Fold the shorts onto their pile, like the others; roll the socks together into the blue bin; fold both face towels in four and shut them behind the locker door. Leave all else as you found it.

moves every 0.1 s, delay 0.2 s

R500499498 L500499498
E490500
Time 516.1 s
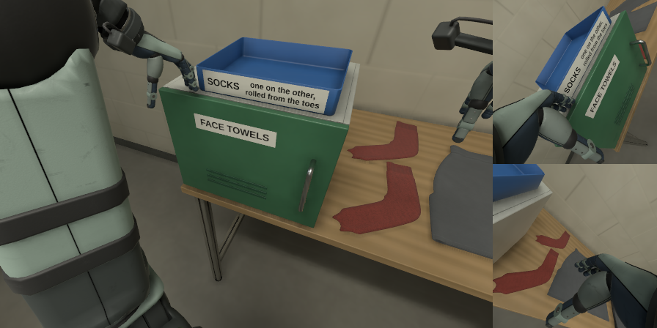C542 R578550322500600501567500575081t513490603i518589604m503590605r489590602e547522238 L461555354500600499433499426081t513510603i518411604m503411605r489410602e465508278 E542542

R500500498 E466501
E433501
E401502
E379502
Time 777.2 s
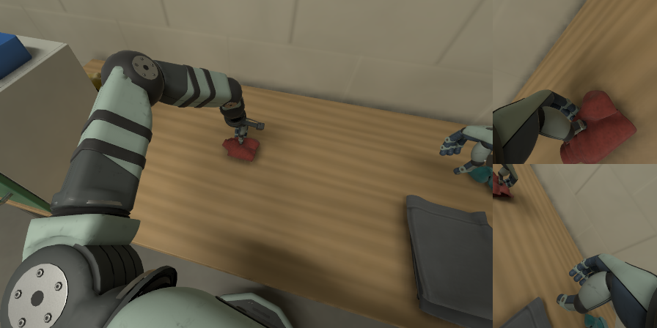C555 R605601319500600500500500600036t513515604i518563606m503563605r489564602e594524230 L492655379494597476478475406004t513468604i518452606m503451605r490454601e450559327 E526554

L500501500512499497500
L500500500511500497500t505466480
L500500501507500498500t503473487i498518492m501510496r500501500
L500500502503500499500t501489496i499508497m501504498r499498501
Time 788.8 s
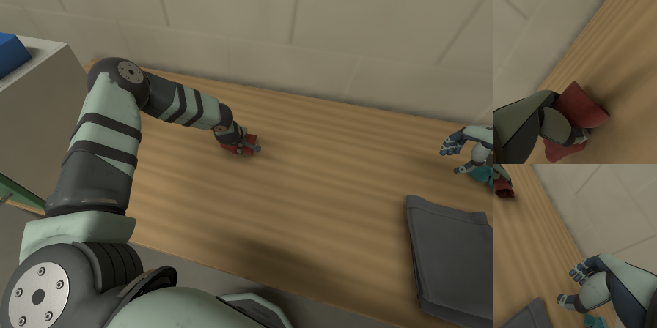C555 R605601319500600500500500600036t513515604i518563606m503563605r489564602e594524230 L491661376500600500478500402042t513486605i518432606m503430606r490424602e443562327 E526554

Lt500501500i500499500
Lt500493500i500505500m500503500r500502500
Lt501483501i500510501m500506500r500505500
Lt501473498i499515500m500509499r500506500
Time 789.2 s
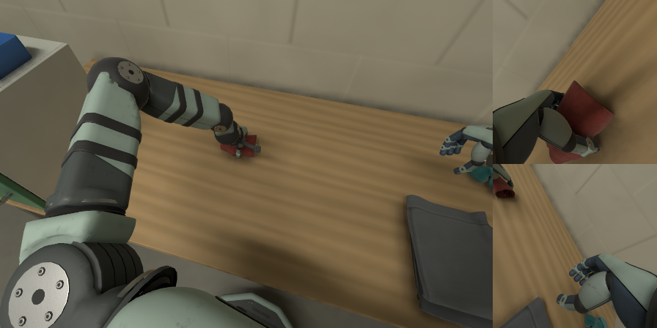C555 R605601319500600500500500600036t513515604i518563606m503563605r489564602e594524230 L491661376500600500478500402065t513500605i518422605m503423605r490423602e443562327 E526554

Lt502465492i499520498m500512498r500506500
Lt502474492i500518497m500513498r500507500
Lt501487495i500513497m500513499r500509500
Lt500498500i500508499r500509500
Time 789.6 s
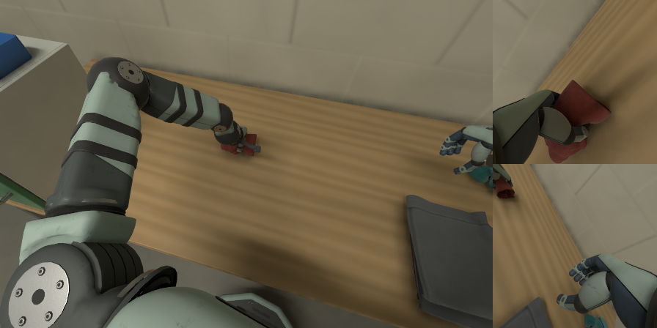C555 R605601319500600500500500600036t513515604i518563606m503563605r489564602e594524230 L491661376500600500478500402022t514471602i517439605m503434604r490429602e443562327 E526554

Lt500503502i500503500m500503501r500504500
Lt499512503i500495501m500495501r500498500
Lt499517502i500490501m500491501r500494500
Lt499516501i500489500m500491500
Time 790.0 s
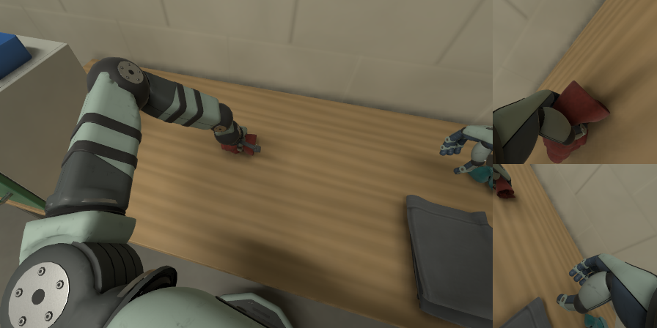C555 R605601319500600500500500600036t513515604i518563606m503563605r489564602e594524230 L491661376500600500478500402018t514473603i517442605m503441605r490437602e443562327 E526554

Lt499514500
Lt500505500i500497500m500498500
Lt500501500
Lt500496500i500502500m500501500r500502500
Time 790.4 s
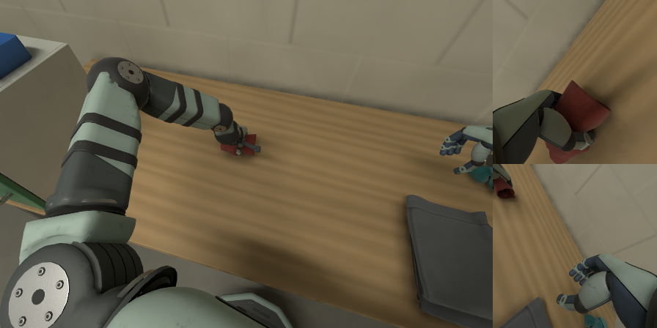C555 R605601319500600500500500600036t513515604i518563606m503563605r489564602e594524230 L491661376500600500478500402046t512491604i517431605m503432605r490432602e443562327 E526554

Lt501492500i500503500r500504500
Lt501479497i500511499m500505499r500505500
Lt503468491i500518497m501509498r500504500
Lt502471490i500517496m501511498r500505500
Lt501486496i500510498r500507500
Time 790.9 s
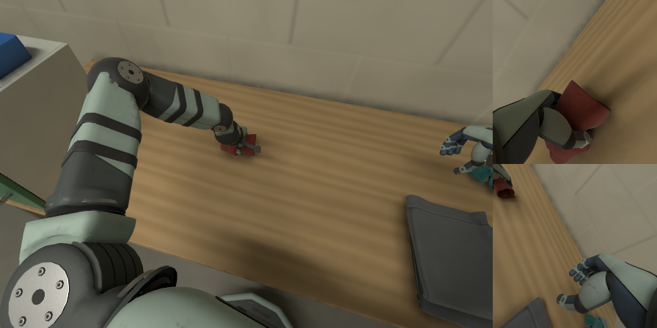C555 R605601319500600500500500600036t513515604i518563606m503563605r489564602e594524230 L491661376500600500478500402037t513483604i517435605m503433605r490435602e443562327 E526554

Lt500498500i500505499m500505500r500507500
Lt500504502i500502501m500502501r500506500
Lt499510503i500498501m499500501r500505500
hold
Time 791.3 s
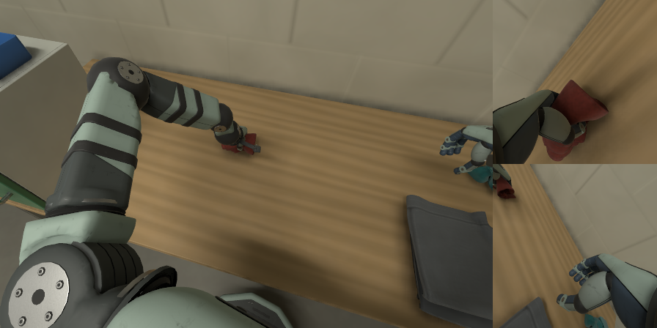C555 R605601319500600500500500600036t513515604i518563606m503563605r489564602e594524230 L491661376500600500478500402014t513469601i518443604m504441604r489441602e443562327 E526554

Lr500503500
Lt500501500i500501500
Li500501500
hold
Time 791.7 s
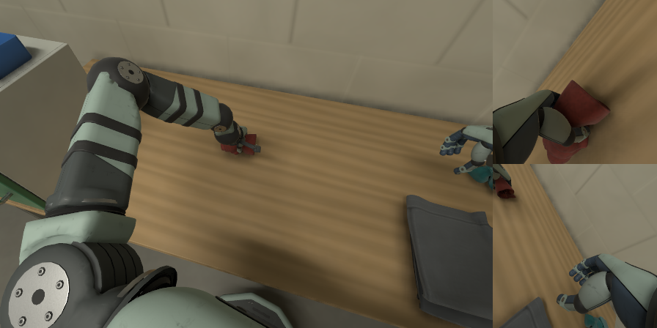C555 R605601319500600500500500600036t513515604i518563606m503563605r489564602e594524230 L491661376500600500478500402025t512479604i518441605m503441605r489446603e443562327 E526554

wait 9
L499498499
L499496499
L499493499
L500491499
L500488499
L500485499
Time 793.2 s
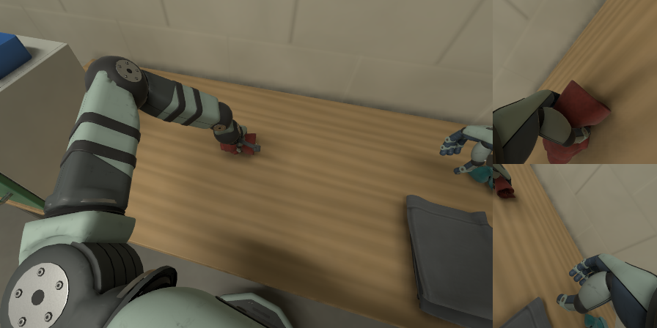C555 R605601319500600500500500600036t513515604i518563606m503563605r489564602e594524230 L491660376500600500478500402025t513479604i518441605m503441605r489446603e442561327 E526554

L500483499
L500481499
L499479497
L498478495
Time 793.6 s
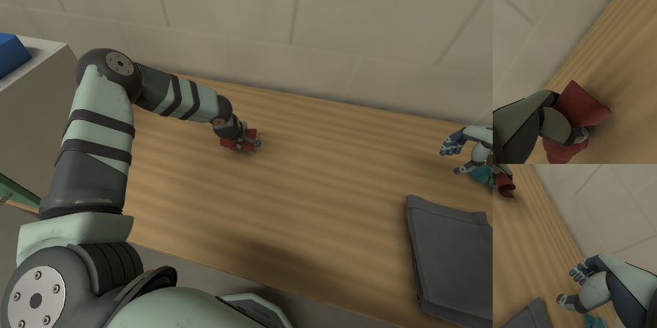C555 R605601319500600500500500600036t513515604i518563606m503563605r489564602e594524230 L491654376500600500478500402025t513479604i518441605m503441605r489446603e441558326 E526554

L498475493
L497473492
L497473491
L497474490
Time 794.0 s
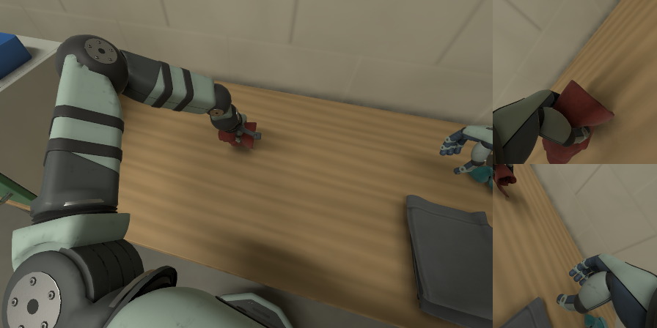C555 R605601319500600500500500600036t513515604i518563606m503563605r489564602e594524230 L491645375500600500478500402025t513479604i518441605m503441605r489446603e438551324 E526554

L498479492
L498485494
L499491496
hold
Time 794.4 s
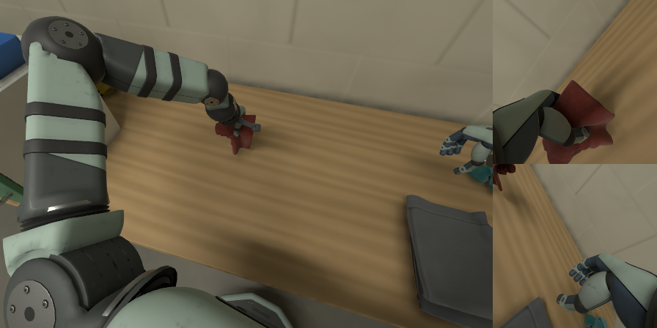C555 R605601319500600500500500600036t513515604i518563606m503563605r489564602e594524230 L490634372500600500478500402025t513479604i518441605m503441605r489446603e435545321 E526554

hold
hold
hold
hold
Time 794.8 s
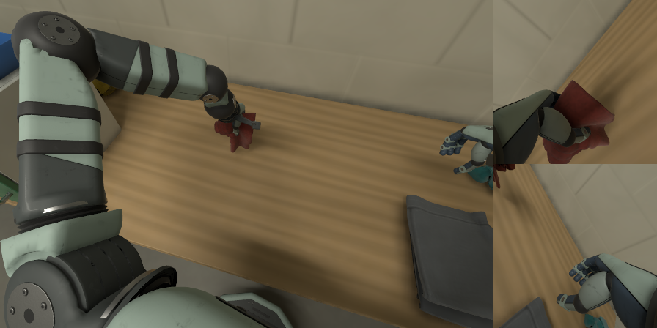C555 R605601319500600500500500600036t513515604i518563606m503563605r489564602e594524230 L490632371500600500478500402025t513479604i518441605m503441605r489446603e434543320 E526554

L501494499
L502488499500501500500e498499499
L504481499501502499500e497496497
L506476498501503499500
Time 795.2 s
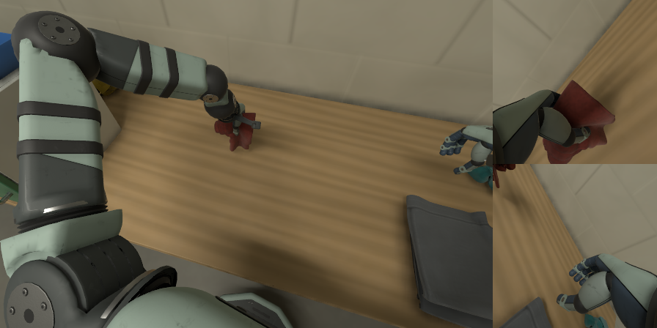C555 R605601319500600500500500600036t513515604i518563606m503563605r489564602e594524230 L490631371500600500478500402025t513479604i518441605m503441605r489446603e434543320 E526554

L507472498501503500500
L507469498501503500500
L508468498501503500500
L508468498501503500500
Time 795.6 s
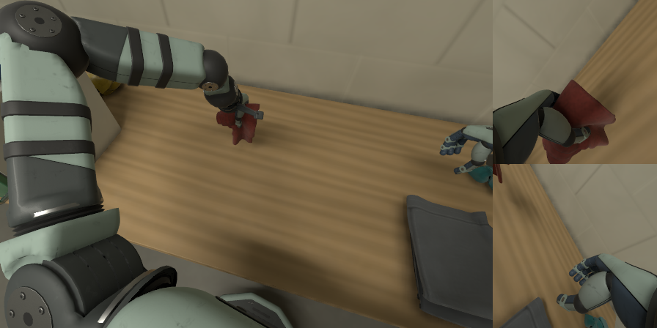C555 R605601319500600500500500600036t513515604i518563606m503563605r489564602e594524230 L492622371500600501474501403025t513479604i518441605m503441605r489446603e433539317 E526554

L508468499501503500500
L508468499501503499500
L508468498502503499500
L507468498502503500500
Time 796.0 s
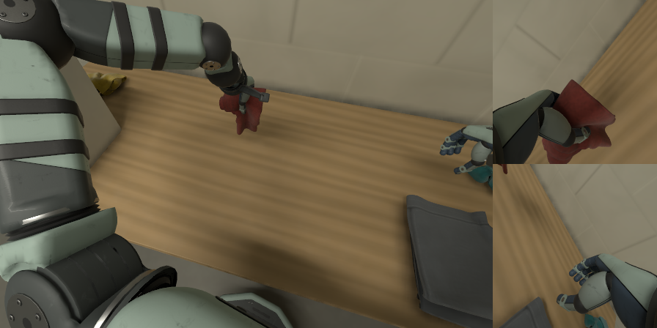C555 R605601319500600500500500600036t513515604i518563606m503563605r489564602e594524230 L496608371501600503470503405025t513479604i518441605m503441605r489446603e433533313 E526554

L507468498501504500500
L508468498501504499500e503493495
L508469498501503499500
L507469498501503500500
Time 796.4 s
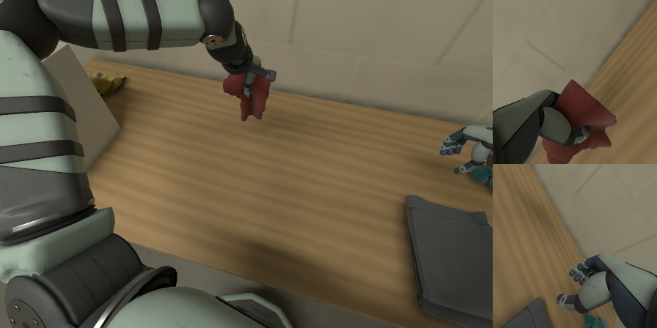C555 R605601319500600500500500600036t513515604i518563606m503563605r489564602e594524230 L499594370502600505465505406025t513479604i518441605m503441605r489446603e434527309 E526554

L508468498501503500500
L508468498501503500500
L507471498502503500500
L506474498502503499500
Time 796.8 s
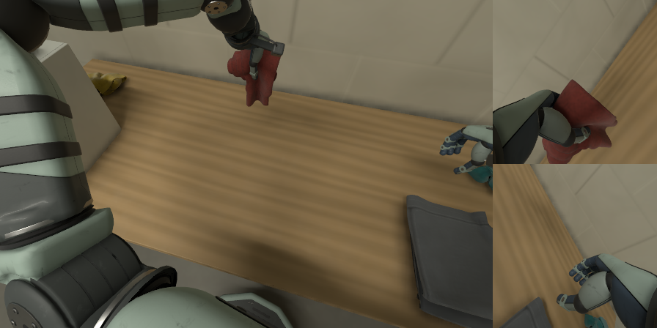C555 R605601319500600500500500600036t513515604i518563606m503563605r489564602e594524230 L503581370503600506461507408025t513479604i518441605m503441605r489446603e436523306 E526554

L504480498
L502485499500501500500
L501492499500501500500
hold
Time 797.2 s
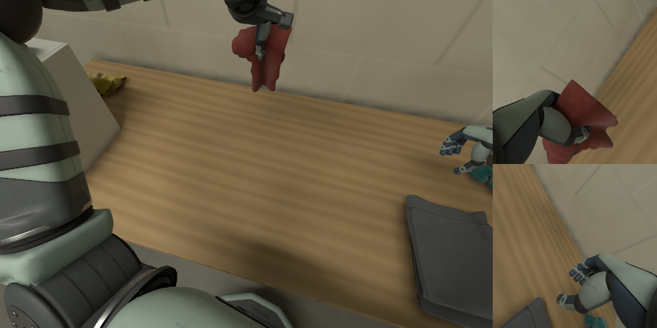C555 R605601319500600500500500600036t513515604i518563606m503563605r489564602e594524230 L506570370504600508457509410025t513479604i518441605m503441605r489446603e438520303 E526554

hold
hold
hold
R499495499e500497502 L499496499e502498503
R499488499e500490502 L499488499e502491503
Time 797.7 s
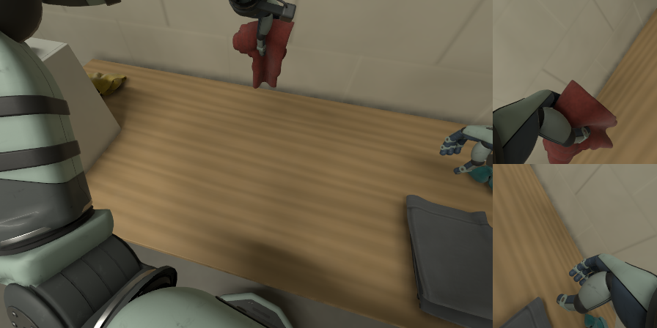C555 R605601319500600500500500600036t513515604i518563606m503563605r489564602e594524230 L507568370504600508456509410025t513479604i518441605m503441605r489446603e439519302 E526554

R499481499e500483502 L499481499e502483502
R499475498e499479502 L499475498e503479501
R499474498e499479501 L499474498e504478500
R500477499e500481502 L499477499e503480501
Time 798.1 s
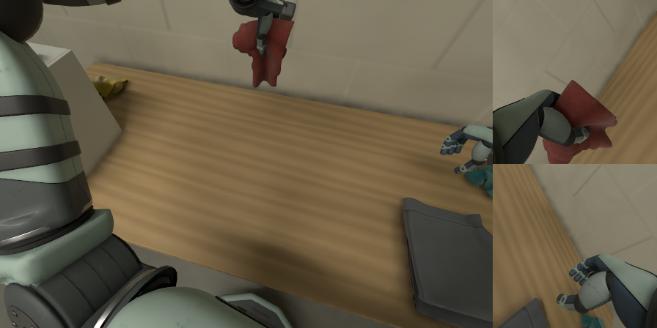C555 R605601319500600500500500600036t513515604i518563606m503563605r489564602e594525230 L506568370504600508456509410025t513479604i518441605m503441605r489446603e439521303 E526554

R500479499e500481503 L500478499e503481501
R500480499e500481503 L500480499e503481502
R499479499e500481502 L499479499e502480501
R499479499e501481503 L499480499e502481501
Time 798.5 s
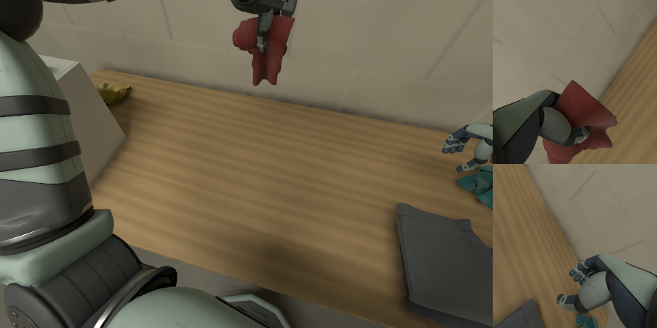C555 R606599319500600500500500600036t513515604i518563606m503563605r489564602e593524230 L507566370504600508456509410025t513479604i518441605m503441605r489446603e439520302 E526554

R499480499e501481503 L499480499e502481502
R499481499e501481503 L499481498e502481502
R499485499e502483504 L499485499e501482503
R499492499e502490504 L499492499e501489503
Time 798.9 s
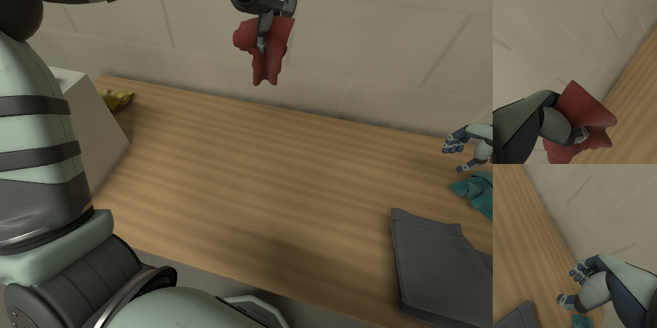C555 R605600319500600500500500600036t513515604i518563606m503563605r489564602e593524230 L507567370504600508456509410025t513479604i518441605m503441605r489446603e439521302 E526554

hold
hold
hold
hold
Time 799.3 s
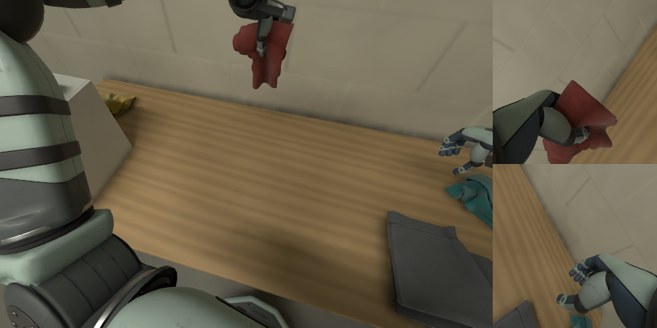C555 R605602319500600500500500600036t513515604i518563606m503563605r489564602e594524230 L507569370504600508456509410025t513479604i518441605m503441605r489446603e438520303 E526554

hold
hold
B499504501
B497510502
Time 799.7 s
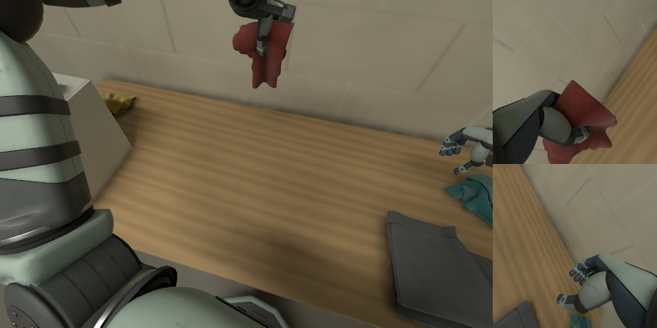C555 R605601319500600500500500600036t513515604i518563606m503563605r489564602e594524230 L507569370504600508456509410025t513479604i518441605m503441605r489446603e438520303 E526554

B495516502
B492522503
B490529505
B488535506
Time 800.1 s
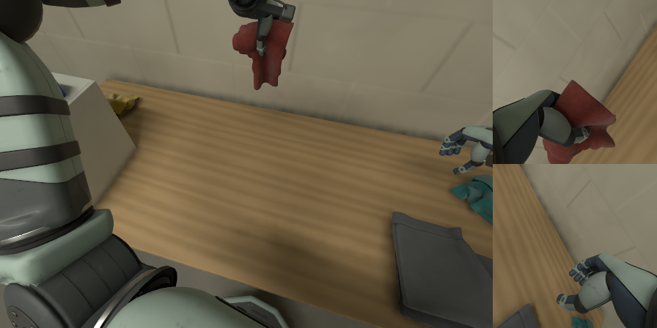C555 R605602319500600500500500600036t513515604i518563606m503563605r489564602e594524230 L506568370503600508456508410025t513479604i518441605m503441605r489446603e438520303 E526554

B487541507
B485545508
B484550508
B483554509
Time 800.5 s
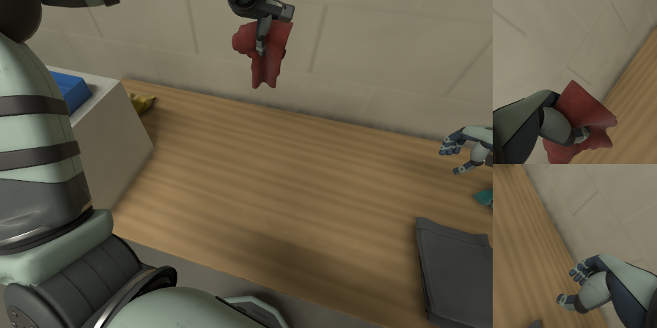C554 R605601319500600500500500600036t513515604i518563606m503563605r489564602e596524230 L506568370504600508457509410025t513479604i518441605m503441605r489446603e440520303 E526554

B481558510
B480560511
B479563511
B478565511
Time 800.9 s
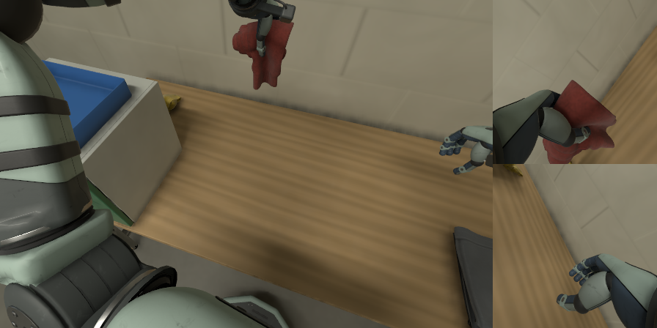C555 R605602319500600500500500600036t513515604i518563606m503563605r489564602e597524229 L506569370504600508456508410025t513479604i518441605m503441605r489446603e441520302 E526554

R499499499 B478567511
B478567511
B478567511
B477567511
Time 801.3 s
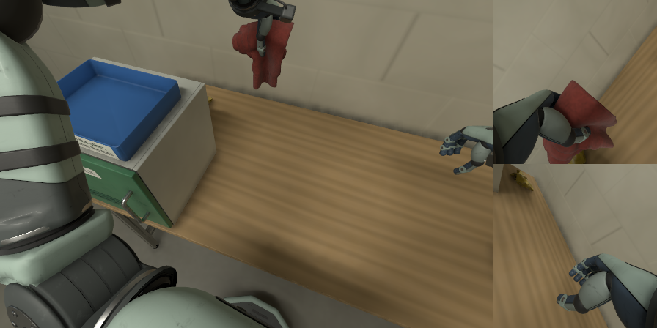C555 R605601319500600500500500600036t513515604i518563606m503563605r489564602e598524229 L507568370504600508456509410025t513479604i518441605m503441605r489446603e443520302 E526554

B478566511
B479564511
B480561510
L501499499 B480558510
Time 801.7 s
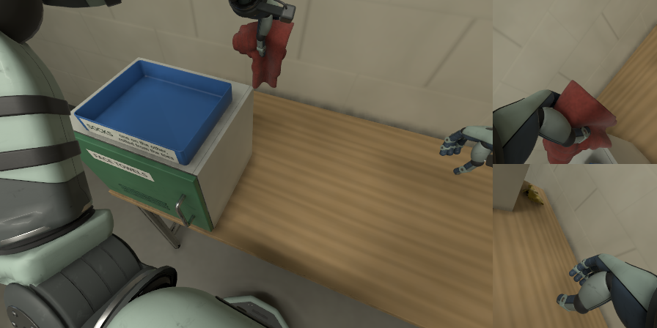C555 R605601319500600500500500600036t513515604i518563606m503563605r489564602e598524229 L507569370504600508456509410025t513479604i518441605m503441605r489446603e443520302 E526554

B482555509
B483551509
B485547508
B486542507
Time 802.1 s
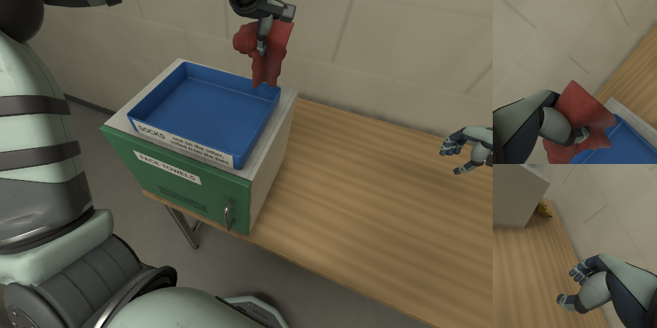C555 R606601319500600500500500600036t513515604i518563606m503563605r489564602e597524229 L507568370504600508456509410025t513479604i518441605m503441605r489446603e442520302 E526554

B488536506
B490530505
B492524504
B494518503
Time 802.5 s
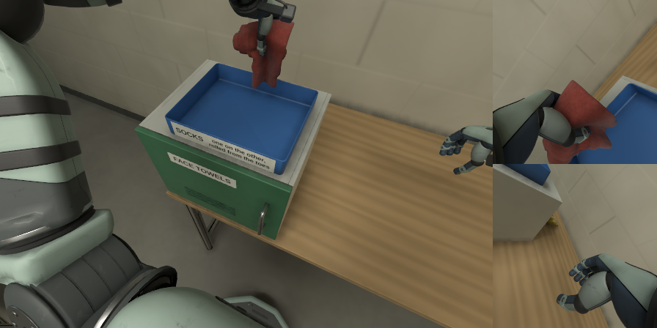C555 R606601319500600500500500600036t513515604i518563606m503563605r489564602e597524229 L507569370504600508456509410025t513479604i518441605m503441605r489446603e442520302 E526554

B497512502
hold
hold
hold
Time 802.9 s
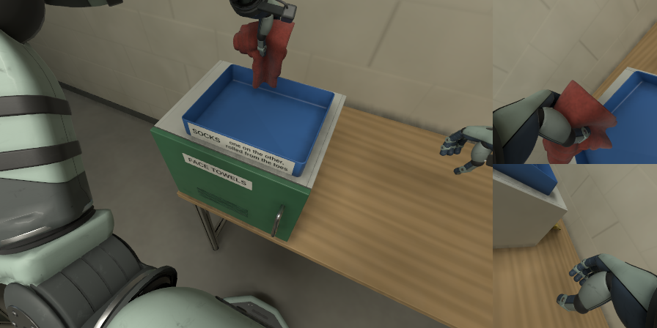C555 R606601319500600500500500600036t513515604i518563606m503563605r489564602e595524230 L507568370504600508456509410025t513479604i518441605m503441605r489446603e440520303 E526554

hold
hold
hold
hold
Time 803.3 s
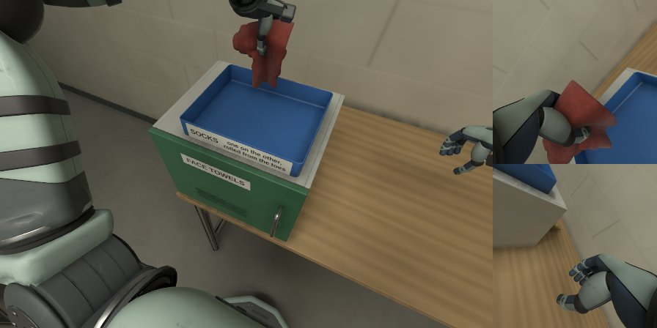C555 R605601319500600500500500600036t513515604i518563606m503563605r489564602e593524230 L506568370504600508456509410025t513479604i518441605m503441605r489446603e438520303 E526554

hold
hold
hold
hold
